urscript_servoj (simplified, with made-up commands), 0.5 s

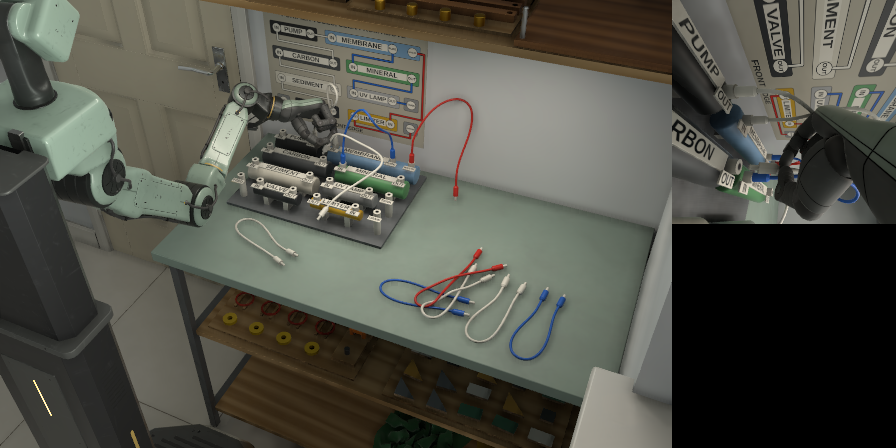R joints -6 39 73 -59 -79 5, 781 -138 138, -13 -76 -63, 93 -31 18, 0, tips 19 47 131, 25 64 132, 9 54 76, -14 52 67. Torso joints 582. Base. Camera -678 -902 1249, 67 35 -65, 43 -90 -4
servoj([-0.1046, 0.6741, 1.2790, -1.0311, -1.3756, 0.0882])
rq_move(255)
set_thumb([0.019, 0.047, 0.131])
set_index([0.025, 0.064, 0.132])
set_middle([0.009, 0.054, 0.076])
set_ring([-0.014, 0.052, 0.067])
set_torso([0.582])
set_base([0.000, 0.000, 0.0000])

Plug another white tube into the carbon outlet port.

servoj([-0.1024, 0.6641, 1.2578, -1.0429, -1.3530, 0.1182])
rq_move(254)
set_thumb([0.026, 0.074, 0.112])
set_index([0.030, 0.040, 0.114])
set_ring([-0.014, 0.051, 0.067])
